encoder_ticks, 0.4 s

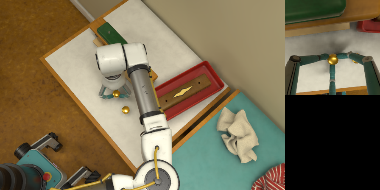R joints 94 43 -95 97 -92 84 10, 537 -137 26, 0 0 -100, -72 -69 0, 23, tips 0 -17 198, 16 10 199, -16 9 199. Torso joints 280. Camera 314 -411 1018, 27 18 -94, 64 -76 3
3114,2533,972,3148,996,3009,2165,23,0,-17,198,16,10,199,-16,9,199,280

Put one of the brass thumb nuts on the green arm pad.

3186,2494,1022,3101,1065,3105,1738,8,0,-5,195,-1,0,193,0,0,193,280
